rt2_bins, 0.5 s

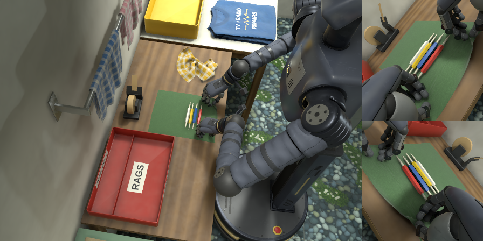R 336 -196 793, 0 0 -100, 93 37 1, 4, tips 17 43 119, 21 59 123, 4 65 123, -12 64 122, -28 67 109. L 345 -29 793, 0 0 -100, -88 48 0, 9, tips 16 -40 120, 21 -62 124, 4 -66 124, -13 -66 122, -28 -68 109. Base. Camera 427 765 2099, 3 -54 -84, -99 -10 3

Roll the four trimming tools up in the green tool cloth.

0 130 129 126 128 128 128 255 128 130 128 128 125 127 128 124 127 128 124 128 128 124 128 130 127 127 128 128 128 228 127 135 131 128 126 129 128 129 129 128 131 128 128 132 128 128 128 128
